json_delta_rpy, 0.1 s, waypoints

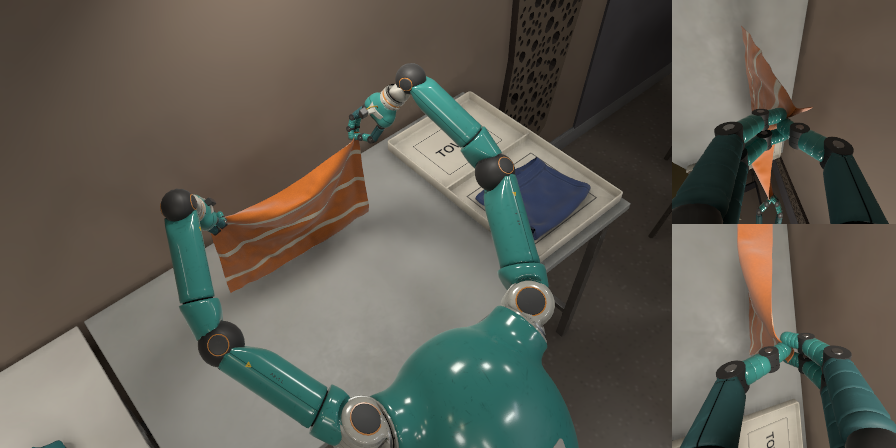R 689 -208 1188, 40 44 -81, 90 0 44, 0, tips 0 -1 142, 12 4 145, -12 5 145. L 693 215 1169, 41 -39 -83, 91 7 41, 0, tips 0 1 141, 12 -5 145, -12 -1 143. Base. Camera -364 495 2367, 55 -32 -77, -57 -82 -7

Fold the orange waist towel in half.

{"right": {"position": {"x": 10.6, "y": -1.5, "z": 0.6}, "rotation": {"roll": 0.0, "pitch": -1.2, "yaw": 0.0}, "thumb": {"thumb_x": 0.0, "thumb_y": 17.5, "thumb_z": -12.6}, "index": {"index_x": 0.0, "index_y": -16.5, "index_z": -8.9}, "middle": {"middle_x": 0.0, "middle_y": -16.0, "middle_z": -8.5}}, "left": {"position": {"x": 10.8, "y": 2.0, "z": -1.8}, "rotation": {"roll": 0.2, "pitch": -1.2, "yaw": 0.6}, "thumb": {"thumb_x": 0.0, "thumb_y": -15.3, "thumb_z": -9.7}, "index": {"index_x": 0.0, "index_y": 17.0, "index_z": -9.0}, "middle": {"middle_x": 0.0, "middle_y": 11.6, "middle_z": -6.3}}, "base": {"forward": -0.1, "left": -0.5, "turn_left": 0.0}}
